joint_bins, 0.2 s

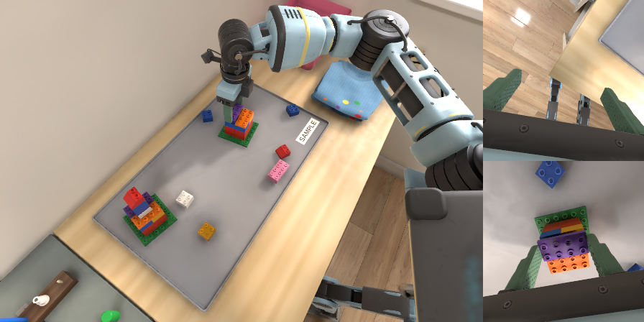R joints 133 66 -100 89 -86 89 -147, 531 -455 874, 0 0 -100, -17 -98 0, 63. L joints 144 37 -84 115 -66 100 -99, 415 133 1024, 0 0 -100, 0 -100 0, 110. Torso joints 330. Base. Camera 415 27 1431, 9 -50 -86, -97 -24 4

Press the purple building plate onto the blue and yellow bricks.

127 128 128 129 128 127 129 120 128 128 128 128 128 128 128 255 128 128 128 128
